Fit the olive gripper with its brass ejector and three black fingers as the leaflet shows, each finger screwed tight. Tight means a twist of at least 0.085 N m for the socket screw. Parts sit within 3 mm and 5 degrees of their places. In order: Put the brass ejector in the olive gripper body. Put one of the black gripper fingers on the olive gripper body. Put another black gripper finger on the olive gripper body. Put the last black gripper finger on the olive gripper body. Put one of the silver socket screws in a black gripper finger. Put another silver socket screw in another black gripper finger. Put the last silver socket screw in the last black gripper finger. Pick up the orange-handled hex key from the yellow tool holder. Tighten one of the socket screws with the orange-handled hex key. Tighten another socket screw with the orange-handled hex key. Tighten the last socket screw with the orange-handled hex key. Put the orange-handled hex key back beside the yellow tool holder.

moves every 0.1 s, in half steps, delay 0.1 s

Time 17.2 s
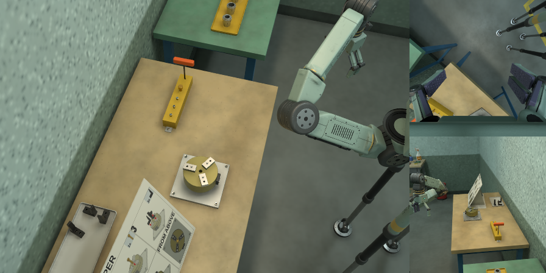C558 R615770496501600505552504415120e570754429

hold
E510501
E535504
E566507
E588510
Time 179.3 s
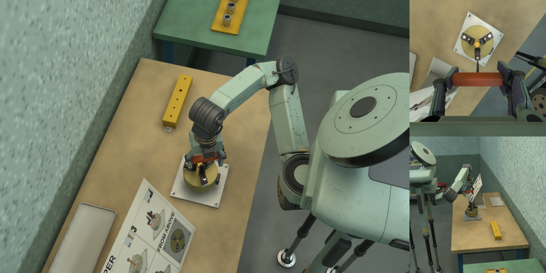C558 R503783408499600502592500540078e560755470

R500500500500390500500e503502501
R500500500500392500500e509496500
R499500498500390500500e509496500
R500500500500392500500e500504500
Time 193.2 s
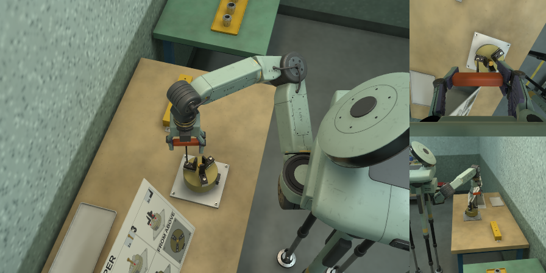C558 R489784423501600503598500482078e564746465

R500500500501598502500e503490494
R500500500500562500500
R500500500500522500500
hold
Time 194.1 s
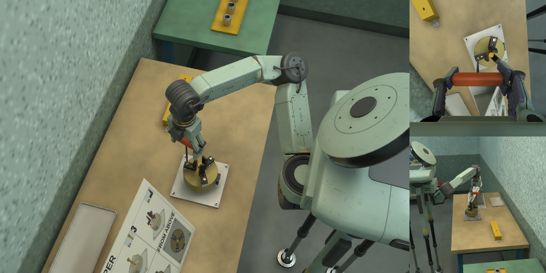C558 R489783423502600502584500445078e564745465

R498500501500434500500e474540519
R498500501500406500500
R500502500502394499500e477540517
R500500500503392501500e490520508
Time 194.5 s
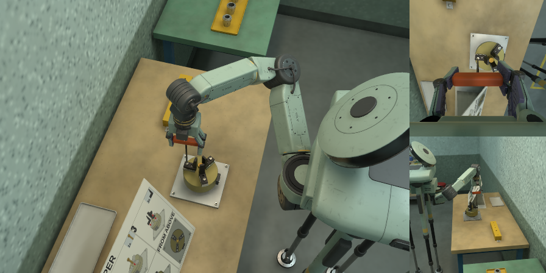C558 R489782423500600502600500491078e559752468

R500500500500392500500e500510504
R500500500500388500500e508502502
R500500500500392500500e510498501
R501498497500390500500e504504503
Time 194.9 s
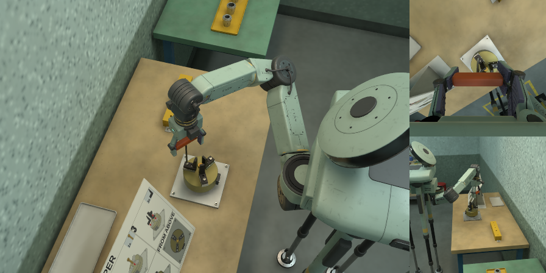C558 R489782423498600502575500566078e558755469

R499500498500390500500e502508504
R500500500500390500500e505502502
R500500500500392500500e505500502
R500500500500392500500e501504502
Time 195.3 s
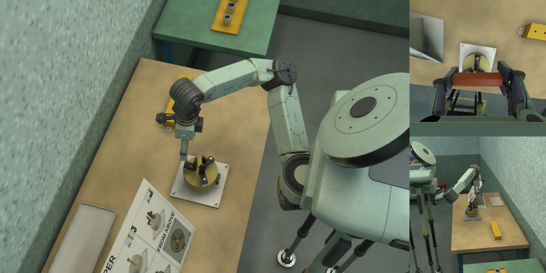C558 R489782423497600500503500600078e559756470

R500502500500390500500e496506502
R500500500500388500500e498502501
R502498499500388500500e499498498
R502500499500390500500e503492496
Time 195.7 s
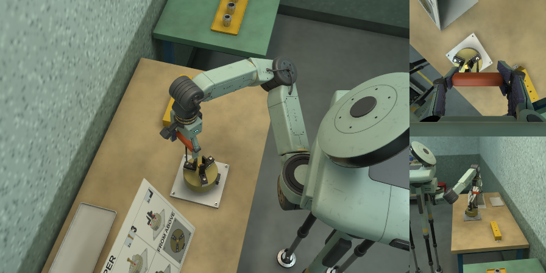C558 R489782422498600498429500570078e559757470

R500500500500390500500e499494498
R500500500500392500500e495498498
R500500500500392500500e496496497
R500500500500392500500e498494496
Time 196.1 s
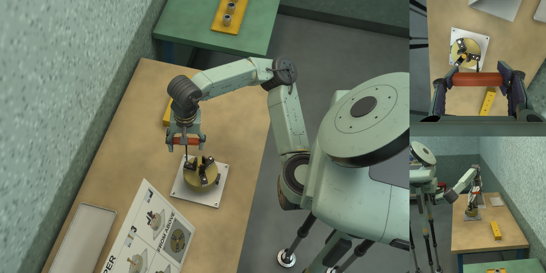C558 R489783422500600497401500486078e559756470

R500500500500388500500e495498498
R500500500500390500500e493500499
R501500502500388500500e496496497
R501500502501396502500e498494496
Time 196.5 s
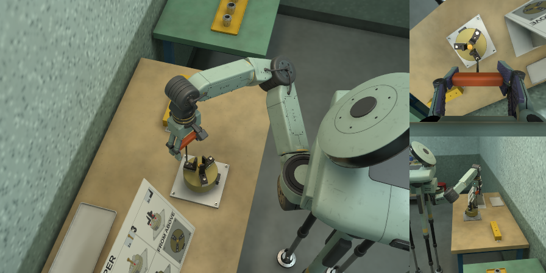C558 R489782422502600497435500424078e557756469

R500500500501418502500e501494497
R500500500500444500500
R500502500502472499500
R500504500500492500500
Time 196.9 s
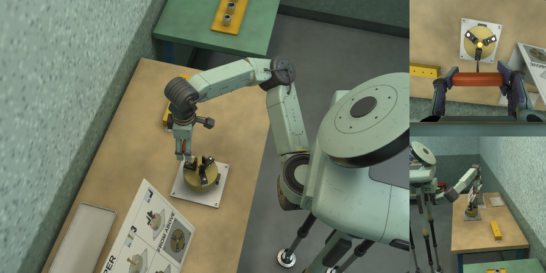C558 R489783423503600500491500400078e557755469

R500506500500498500500
R500508500e505500502
hold
hold
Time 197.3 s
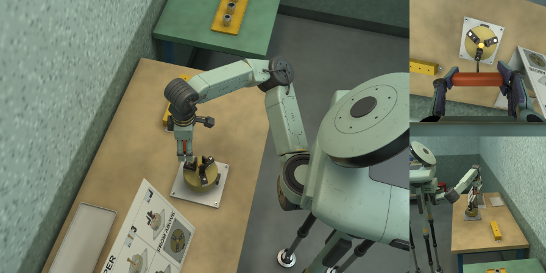C558 R489784422503600500496500400078e557756470

R500500500
hold
R500500500500508500500
R500500500500546500500
R500500500500586500500
